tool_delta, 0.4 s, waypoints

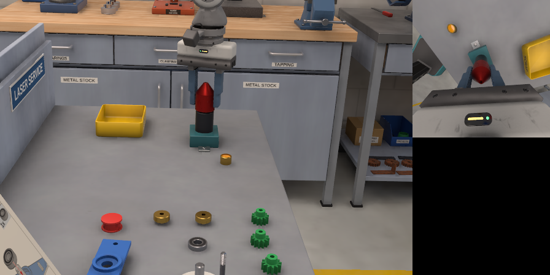R 11 359 1126, 0 100 1, -96 0 28, 39. Camera 453, 1 37 93, 100 -4 0

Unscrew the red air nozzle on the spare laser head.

R500500499500500392491
